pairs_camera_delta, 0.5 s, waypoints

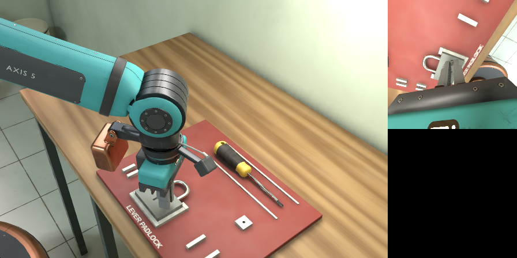R -52 132 757, 0 77 64, -32 61 -73, 8. Camera 641, 0 -76 -64

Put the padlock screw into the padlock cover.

position x=+1 y=+7 z=+6 grip=-8
